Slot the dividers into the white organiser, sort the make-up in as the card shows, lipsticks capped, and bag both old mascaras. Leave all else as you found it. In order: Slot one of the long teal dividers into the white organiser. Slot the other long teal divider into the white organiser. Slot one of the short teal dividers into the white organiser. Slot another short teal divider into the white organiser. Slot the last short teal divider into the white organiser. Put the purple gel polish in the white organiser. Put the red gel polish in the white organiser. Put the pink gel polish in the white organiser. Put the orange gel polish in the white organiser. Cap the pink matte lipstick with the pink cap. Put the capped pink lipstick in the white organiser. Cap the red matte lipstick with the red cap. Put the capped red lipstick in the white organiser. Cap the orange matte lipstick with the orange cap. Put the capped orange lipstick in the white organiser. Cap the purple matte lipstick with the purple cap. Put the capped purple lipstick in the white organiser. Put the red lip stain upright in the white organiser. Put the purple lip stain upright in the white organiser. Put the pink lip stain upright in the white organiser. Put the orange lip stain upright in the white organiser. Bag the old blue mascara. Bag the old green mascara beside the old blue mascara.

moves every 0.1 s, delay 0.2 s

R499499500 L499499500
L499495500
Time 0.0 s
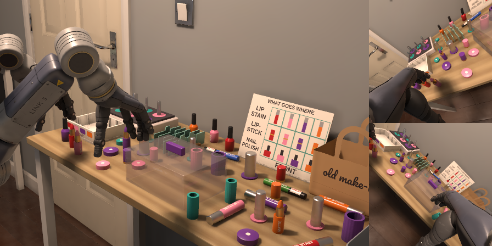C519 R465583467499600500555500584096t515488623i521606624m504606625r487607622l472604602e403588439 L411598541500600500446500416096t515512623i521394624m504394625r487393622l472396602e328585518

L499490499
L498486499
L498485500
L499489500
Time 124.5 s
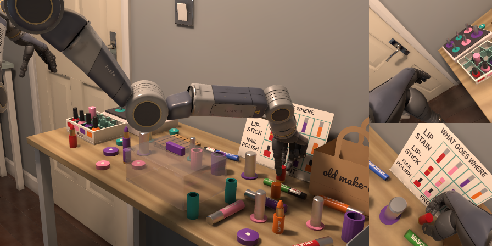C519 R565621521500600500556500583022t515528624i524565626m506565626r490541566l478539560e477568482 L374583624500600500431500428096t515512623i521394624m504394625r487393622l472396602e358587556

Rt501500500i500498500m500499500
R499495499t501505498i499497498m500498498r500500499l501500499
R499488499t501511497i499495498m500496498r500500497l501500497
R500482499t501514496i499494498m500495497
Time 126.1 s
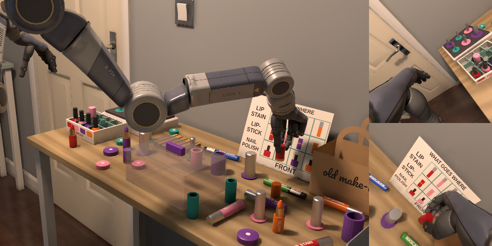C519 R558600523500600500555500584016t515531624i524562625m506561625r490542557l479540552e475569483 L374583624500600500431500428096t515512623i521394624m504394625r487393622l472396602e358587556

R453478516500497500500
R451484517500497501500r500501499l500501500
R450488518500497501500
R449491518500496501500
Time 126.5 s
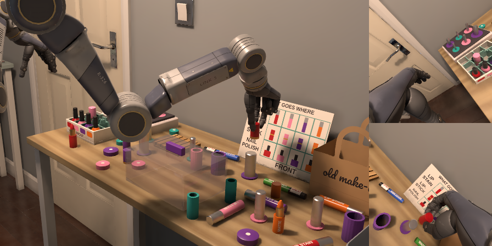C519 R541592529501600500552499586016t515531624i524562625m506561625r490542556l478541551e465576484 L374583624500600500431500428096t515512623i521394624m504394625r487393622l472396602e358587556

R449493517500496501500
R449494517500496501500
R449496518500497501500
R449497518500497501500
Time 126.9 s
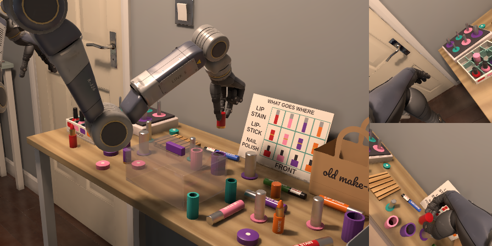C519 R518588537501600500547500588016t515531624i524562625m506561625r490543556l478542551e454582484 L374583624500600500431500428096t515512623i521394624m504394625r487393622l472396602e358587556

R449498517500496500500
R449499517500496500500
R449500517500497501500
R449500517500497501500
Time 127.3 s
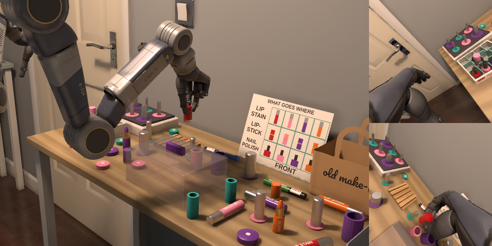C519 R496588545501600500542500591016t515531624i524562625m506561625r490543556l478542551e444586481 L374583624500600500431500428096t515512623i521394624m504394625r487393622l472396602e358587556

R449500517500496500500
R450500517500496500500
R450500517500497501500
R450501517500497501500
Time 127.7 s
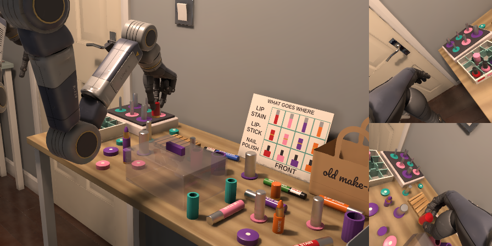C519 R474588553501600500537500593016t515531624i524562625m506561625r490543556l478542551e437588478 L374583624500600500431500428096t515512623i521394624m504394625r487393622l472396602e358587556

R449502517500496500500
R449502517501496500500
R450502517501497501500
R450503517500497501500
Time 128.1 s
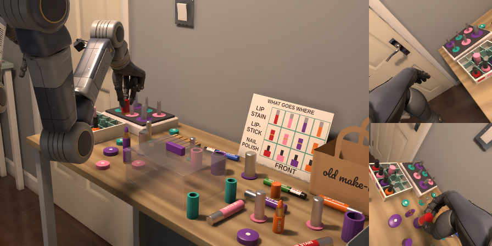C519 R448589561500600500532500595016t515531624i524562625m506561625r490543556l478542551e435588478 L374583624500600500431500428096t515512623i521394624m504394625r487393622l472396602e358587556

R450505517500496500500
R450507517500496500500
R452510516501497501500
R454514515501497501500
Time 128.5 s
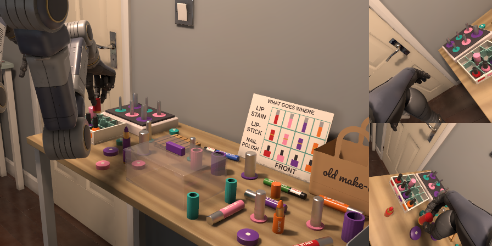C519 R429591568500600500528500596016t515531624i524562625m506561625r490543556l478542551e434587483 L374583624500600500431500428096t515512623i521394624m504394625r487393622l472396602e358587556

R464516512
R478517507500498500500
R490514502
R496506499
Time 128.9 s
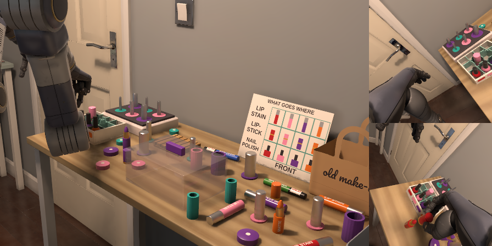C519 R413598574500600500524500597016t515531624i524562625m506561625r490543556l478542551e433586486 L374583624500600500431500428096t515512623i521394624m504394625r487393622l472396602e358587556

R499501498
hold
hold
hold
R503506498
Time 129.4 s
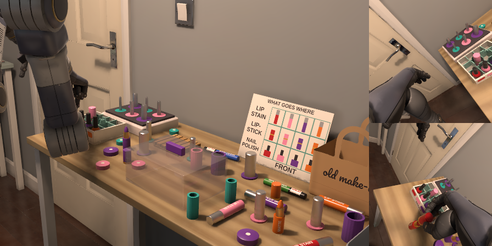C519 R412600574500600500524500597016t515531624i524562625m506561625r490543556l478542551e433587485 L374583624500600500431500428096t515512623i521394624m504394625r487393622l472396602e358587556

R505513497
R504516497
R502516498
R501517499
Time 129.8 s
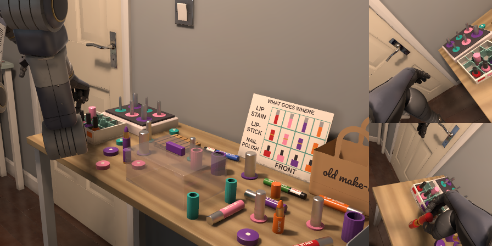C519 R414605573500600500524500597016t515531624i524562625m506561625r490543556l478542551e433587482 L374583624500600500431500428096t515512623i521394624m504394625r487393622l472396602e358587556

R500517499
R500510499
hold
hold
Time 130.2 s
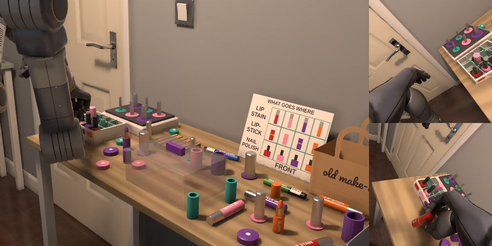C519 R414611574500600500524500597016t515531624i524562625m506561625r490543556l478542551e432588479 L374583624500600500431500428096t515512623i521394624m504394625r487393622l472396602e358587556

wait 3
R500500499
hold
hold
R500501499t500506498i499496499m500498499
Rt500501500i500499500m500499500
R500500498t500499500i500502500m500502500
R500498498t500498500i500503500m500503500
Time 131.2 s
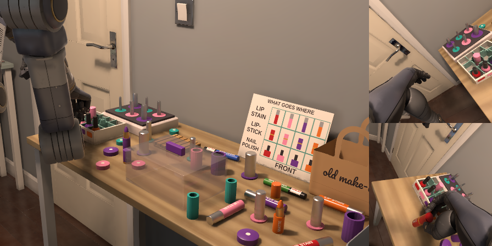C519 R414611574500600500524500597017t515530624i524563625m506562625r490543556l478542551e432588479 L374583624500600500431500428096t515512623i521394624m504394625r487393622l472396602e358587556

R500489498t500497500i500504500m500504500
R499481499t500502500i499498500m500499500r500497510l501497509
R499485499t501508499i499495499m500495499r500498509l501498507
R500493499t501513497i499492498m500493498r500499505l501499504
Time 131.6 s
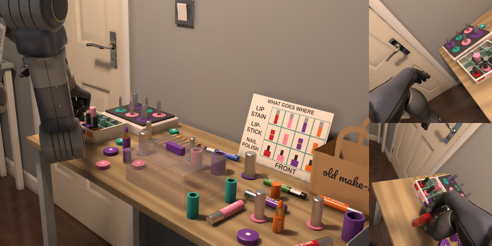C519 R414607573500600500524500597022t515528624i524566626m506565625r490542557l478541552e432588480 L374583624500600500431500428096t515512623i521394624m504394625r487393622l472396602e358587556

Rt500504500i500495500m500495500r500500503l500500502
Rt499501501m500497501
R500501499i500498501m500497501
Rt500502501i500496500m500496500
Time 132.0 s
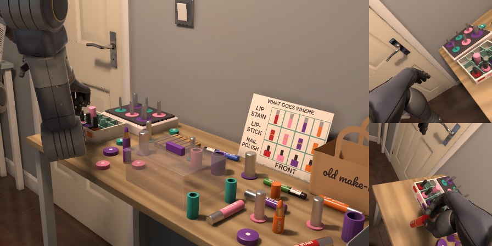C519 R414606573500600500524500597008t515535624i524559625m506558625r490540565l479539559e432588481 L374583624500600500431500428096t515512623i521394624m504394625r487393622l472396602e358587556

Rt500504500i500495500m500495500
R500501498t500505500i500495500m500495500
Rt500505500i500495500m500496500
R500502499t500505500
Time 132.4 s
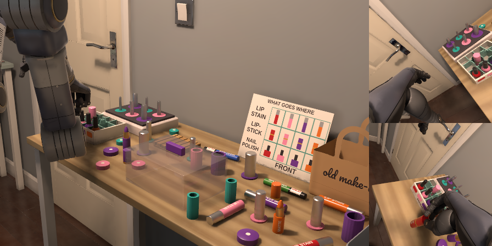C519 R414606573500600500524500597000t515539624i524554625m506553625r490540566l479539559e432588481 L374583624500600500431500428096t515512623i521394624m504394625r487393622l472396602e358587556

R500505499t501505498i500497499m500497499
R500509499t501510496i499495498m500495497r500500498l500501498
R500512498t501513495i498493498m499493497r500500497l501500497
R501515498i498494498l501501497
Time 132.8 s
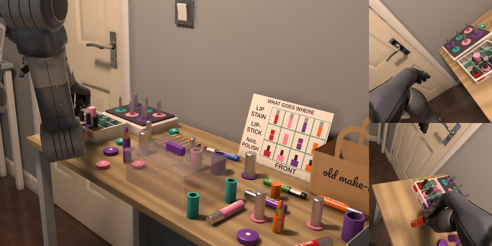C519 R413607574500600501524499597000t515542624i524551625m506550625r490540565l478539558e432588480 L374583624500600500431500428096t515512623i521394624m504394625r487393622l472396602e358587556

R501518498r500500497l501501498
R501520497r500500497l501500498
Rl500500498
R501519497r500500497l500500498
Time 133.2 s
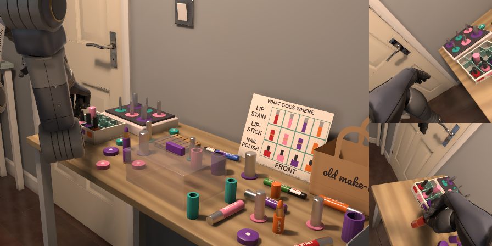C519 R414607574499600503524497597000t515544623i523550625m505550625r491540561l479540556e432588480 L374583623500600500430500428096t515512623i521394624m504394625r487393622l472396602e358587556

R501515497
R501510497r499501497l500501498
R500504497
R500499497t502510496
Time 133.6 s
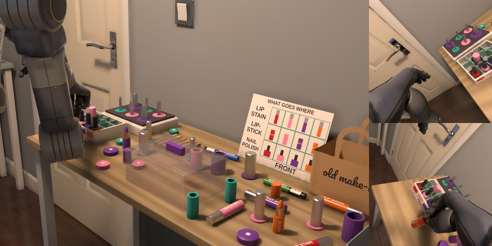C519 R414607574499600501524499597000t515544624i523550625m505550625r490541558l479541553e432588480 L374583624500600500431500428096t515512623i521394624m504394625r487393622l472396602e358587556

R500496497t501503498i500501499m500501499r500500501l501499501
R500495497t501491500i501511500m501512500r500500502l501499504
R499495498t500482501i502518501m501518501r500500505l500499503
R500496499t500482502i502516501m501517501r500500505
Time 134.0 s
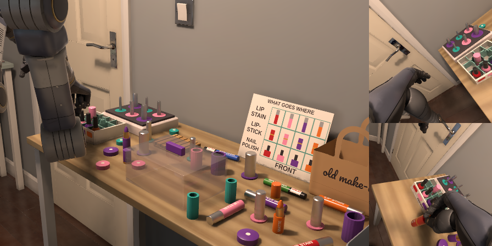C519 R414606573500600500524500597000t515543623i524553625m506552625r490541559l479540553e432588481 L374583624500600500430500428096t515512623i521394624m504394625r487393622l472396602e358587556

R500498499t500487501i499510500r500500503l501498503
R500500499t500495500r500500502l501498503
R500501499r500500502
R500503499i500501500r500500502l500500501
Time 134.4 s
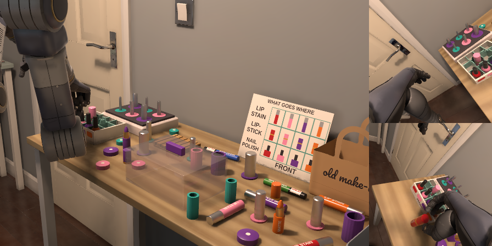C519 R414605573500600500524500597029t515525625i524569625m506569626r490540563l479538557e432588481 L374583624500600500431500428096t515512623i521394624m504394625r487393622l472396602e358587556

R500509499r500500502l500501501
R500515499t500505500i500496500m500495500l500501501
R500512499i500495500m500494500l500501501
R500505499t500505500i500495500
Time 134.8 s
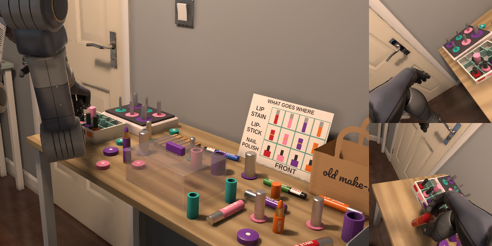C519 R414609574500600500524500597028t515525624i524569625m507569626r490540566l479539559e432588480 L374583624500600500431500428096t515512623i521394624m504394625r487393622l472396602e358587556

R500501499t500504500i500495500m500495500
R500501499t500504500i500495500
Rt500503499i500499499m500498499
Rt500508498i499498499m500497498r500500498l500500498
R500497498t501513496i499496498m499495497r500500497l501500497
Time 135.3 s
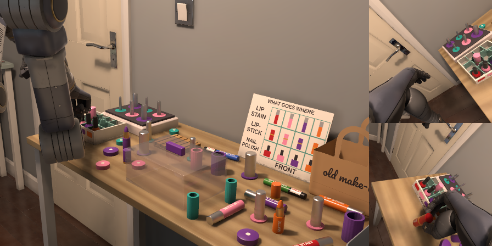C519 R414611574500600500524500597018t515530625i524563625m507563626r490540566l479539559e432588479 L374583624500600500431500428096t515512623i521394624m504394625r487393622l472396602e358587556

R500492498
R500484499i499493498m500493497r500500497l501501497
R500479499m500493498r500500497
R500478499l500500498
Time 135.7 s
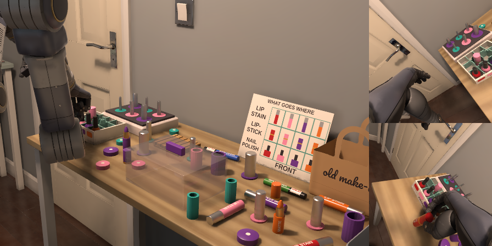C519 R414606574500600500524500597016t515532624i523563625m506562625r490540562l479540556e432588480 L374583624500600500431500428096t515512623i521394624m504394625r487393622l472396602e358587556

R500481499r500500497l500500498
R500488499
Rr500501497l500501498
hold
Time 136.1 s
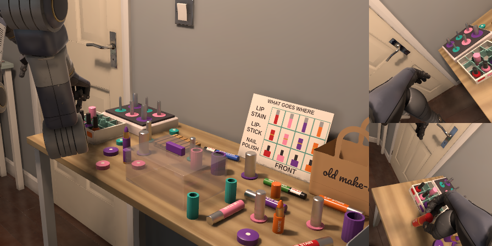C519 R414600574500600500524500597016t515531624i523563625m506562625r490540559l479540554e433587484 L374583624500600500431500428096t515512623i521394624m504394625r487393622l472396602e358587556

hold
R500490499i499494499r499501498l500501498
R500479501
R500468505
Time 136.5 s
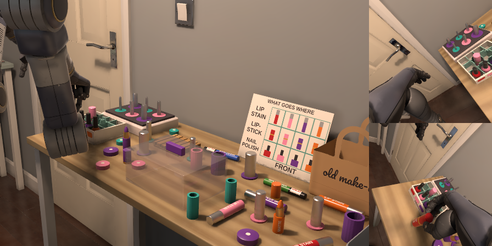C519 R414598574500600500524500597016t515531624i523563625m506562625r490541557l478541552e433587485 L374583624500600500431500428096t515512623i521394624m504394625r487393622l472396602e358587556

R500461512500499500500r500502499
R500462523500497500500
R501469533499495500500
R502480541500494500500
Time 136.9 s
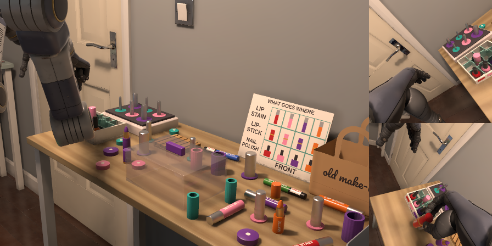C519 R414582582500600500521500598016t515531624i523563626m506562625r490543556l478542551e435581500 L374583624500600500431500428096t515512623i521394624m504394625r487393622l472396602e358587556

R502491546500494501500
R501501547500494501500
R501509546501494500500
R501520538501495500500
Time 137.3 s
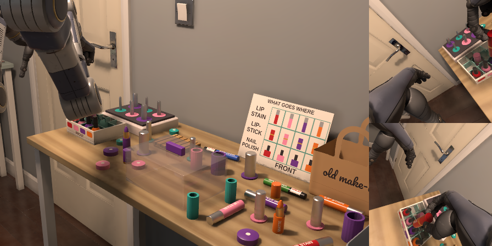C519 R414579600499600498513502599016t515531624i523563626m506562625r490543556l478542551e436571515 L374583624500600500431500428096t515512623i521394624m504394625r487393622l472396602e358587556

R501529528501497500500
R501528516
R500522505502499500500
R500513499
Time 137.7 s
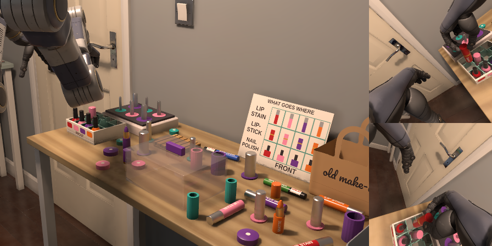C519 R415589614499600498508502600016t515531624i523563626m506562625r490543556l478542551e435567519 L374583624500600500431500428096t515512623i521394624m504394625r487393622l472396602e358587556

hold
hold
hold
R500511499
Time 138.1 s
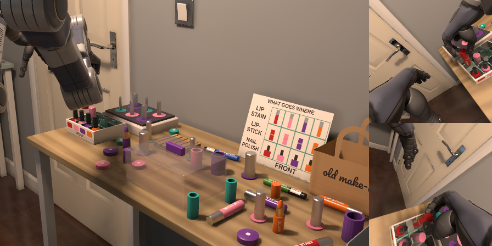C519 R415592614499600500507500600016t515531624i523563626m506562625r490543556l478542551e435569518 L374583624500600500431500428096t515512623i521394624m504394625r487393622l472396602e358587556

R500522499
R500530499t500511497
R500532499
R500527498
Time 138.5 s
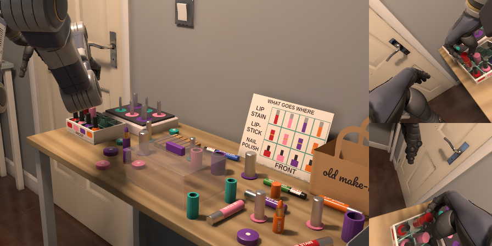C519 R415601614499600499507501600016t515531624i523563626m506562625r490543556l478542551e435571516 L374583624500600500431500428096t515512623i521394624m504394625r487393622l472396602e358587556

R500518498t500509497i500495498m500495498
R500510499t500503499i500499499m500498499
R500503499t500499500i500501500m500501500
Rt500498500i500503500m500503500
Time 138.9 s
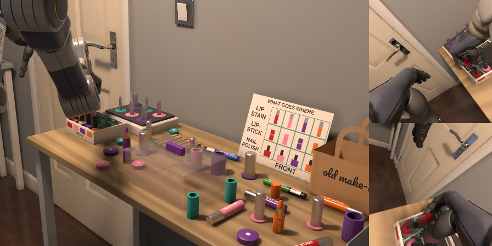C519 R415609614499600500507500600017t515530624i524562625m506562625r490543556l478542551e434573514 L374583624500600500431500428096t515512623i521394624m504394625r487393622l472396602e358587556

Rt500497500i500504500m500504500
Rt500497500i500504500m500504500
Rm500504500r500499501l500500501
Rm500502500r500498504l500499503
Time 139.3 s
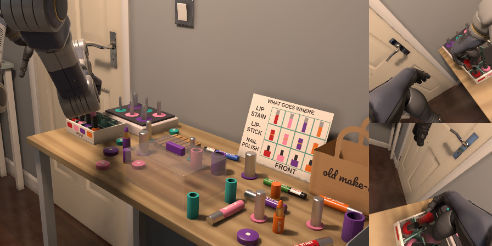C519 R415610614499600500507500600025t515527624i524567625m506566625r490543556l478542551e434573513 L374583624500600500431500428096t515512623i521394624m504394625r487393622l472396602e358587556

Rl501497504
Rr500498506l501498505
Rr500500504l500499503
Rr500500504l500500502
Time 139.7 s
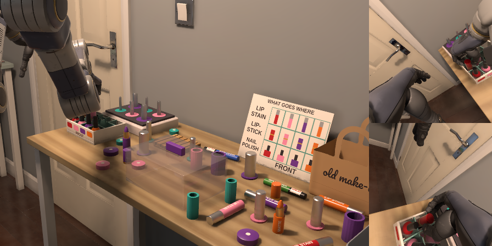C519 R415610614499600500507500600026t515526624i524568625m506568625r490541560l479539555e434573513 L374583624500600500431500428096t515512623i521394624m504394625r487393622l472396602e358587556

Rr500500503l500500502
R500498498
Rr500500502l501500502
R500494498r500500502l501500502
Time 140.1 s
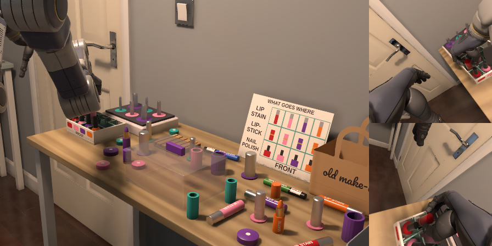C519 R415610614499600500507500600026t515526624i524568625m506568625r490541564l478539558e434573513 L374583624500600500431500428096t515512623i521394624m504394625r487393622l472396602e358587556

R500484499
R508475493
R520471482500501500500
R531476472t500497500i500503500m500503500
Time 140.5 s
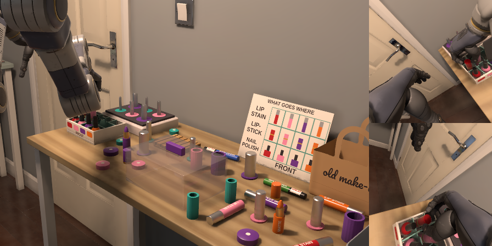C519 R416604613499600500507500600026t515526624i524568625m506568625r490541566l479539559e435572514 L374583624500600500431500428096t515512623i521394624m504394625r487393622l472396602e358587556

R538483467500501500500
R541489465
R541493464499501500500
R541495464499502500500
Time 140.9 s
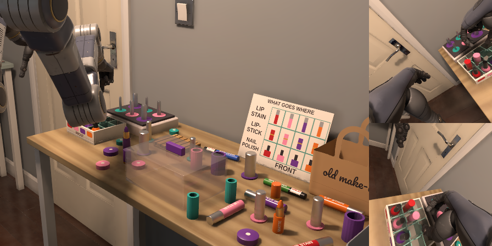C519 R434595598499600500509500600032t515523624i524570625m506571625r490541566l479539559e440578504 L374583624500600500430500428096t515512623i521394624m504394625r487393622l472396602e358587556

R541496464
R542497464500502500500
R542498464
R542499464499501499500
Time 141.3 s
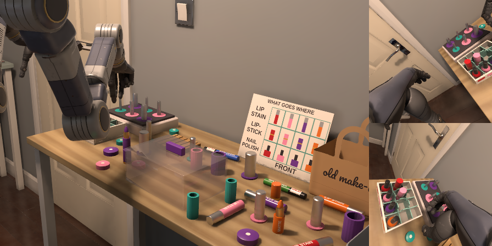C519 R450594585499600500511500599032t515523624i524570625m506571625r490541566l479539559e442583493 L374583624500600500431500428096t515512623i521394624m504394625r487393622l472396602e358587556

R541500464499501499500
R541500464500502500500
R541499464500502500500
R541499464
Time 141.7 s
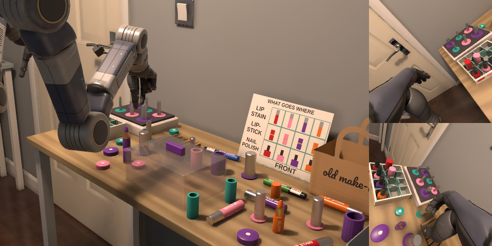C519 R471593567499600500514500599032t515523624i524570625m506571625r490541566l479539559e443585485 L374583624500600500431500428096t515512623i521394624m504394625r487393622l472396602e358587556

R541500465499501500500
R542500465499502500500
R542500465
R541499464500502499500
